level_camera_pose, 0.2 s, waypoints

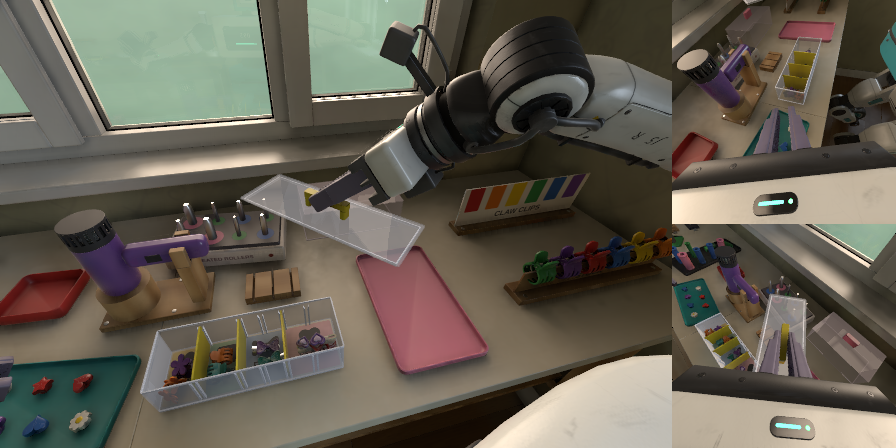R -16 221 338, -63 67 41, 54 0 84, 13. L -352 307 130, 60 65 47, 62 0 -79, 16. Base. Head -30 38. Camera 442, 0 62 78, 100 0 0
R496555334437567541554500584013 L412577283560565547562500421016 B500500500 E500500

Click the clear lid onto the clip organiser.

R490555329432567529540500592000 L412577283560565547561500421016
